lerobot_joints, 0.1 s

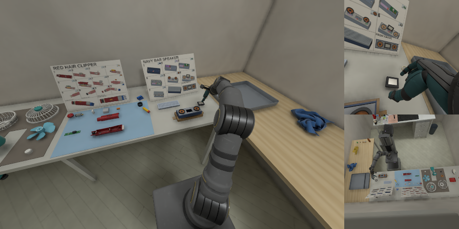R joints 37 28 7 78 16 36 1, 576 -247 85, 19 26 -95, 81 -59 0, 32, tips 13 8 105, 13 70 105, 5 36 63. Torso joints 353. Base. Head -16 44. Camera 19 136 549, 69 -20 -70, -27 -96 0
{"j1.pos": 37.0, "j2.pos": 27.7, "j3.pos": 6.7, "j4.pos": 78.2, "j5.pos": 16.0, "j6.pos": 36.5, "j7.pos": 0.6, "grip.pos": 40, "thumb_x.pos": 12.9, "thumb_y.pos": 8.4, "thumb_z.pos": 104.8, "index_x.pos": 12.8, "index_y.pos": 70.4, "index_z.pos": 105.4, "middle_x.pos": 5.1, "middle_y.pos": 36.3, "middle_z.pos": 62.6, "t1.pos": 353.2, "forward.pos": 0.0, "left.pos": 0.0, "turn_left.pos": 0.0, "pan.pos": -15.9, "tilt.pos": 44.1}

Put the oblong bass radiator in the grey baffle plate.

{"j1.pos": 42.6, "j2.pos": 37.0, "j3.pos": 12.9, "j4.pos": 66.0, "j5.pos": 18.9, "j6.pos": 44.4, "j7.pos": -16.3, "grip.pos": 41, "thumb_x.pos": 13.1, "thumb_y.pos": 8.1, "thumb_z.pos": 104.8, "index_x.pos": 13.0, "index_y.pos": 70.8, "index_z.pos": 105.4, "middle_x.pos": 5.1, "middle_y.pos": 36.3, "middle_z.pos": 62.7, "t1.pos": 353.2, "forward.pos": 0.1, "left.pos": 0.0, "turn_left.pos": 0.0, "pan.pos": -15.9, "tilt.pos": 44.1}
